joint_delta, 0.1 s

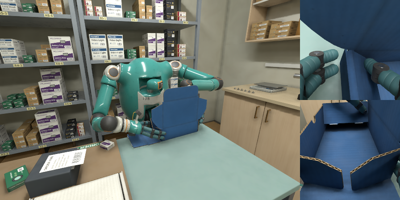R joints 31 27 -1 96 -83 87 -154, 442 -99 36, -1 94 -33, 100 2 1, 126, tips 0 -79 143, 12 67 149, -12 67 149. L joints 60 56 -57 133 -152 80 -7, 478 110 52, 71 -20 -67, -12 -98 17, 34, tips 0 27 145, 12 -24 147, -12 -23 146. Torso joints 477. Base. Camera 1036 -342 392, -90 33 -30, 35 94 -3

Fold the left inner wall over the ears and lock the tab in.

R503499497499500503503490t500504502i500496501m500495502 L609391359460442733618490t500493498i500503499m500503499 B500500500
